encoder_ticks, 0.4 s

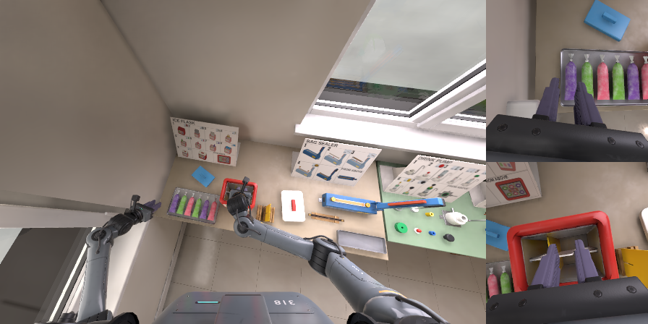R joints 12 9 -73 88 52 -74 -148, 382 6 241, 45 -8 -89, -17 -99 0, 26. L joints -24 24 25 82 -49 -22 -170, 322 470 180, 50 -18 -85, -34 -94 0, 26. Torso joints 687. Base. Head 0 69. Camera 216 0 1075, 36 0 -93, 0 -100 0
2188,2147,1212,3048,2635,1209,367,26,1772,2319,2338,2982,1491,1803,112,26,687,0,0,2048,2049,2829

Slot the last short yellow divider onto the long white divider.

2115,2319,1213,3226,2673,1229,345,26,1772,2319,2338,2982,1492,1802,112,26,687,0,0,2048,2049,2829
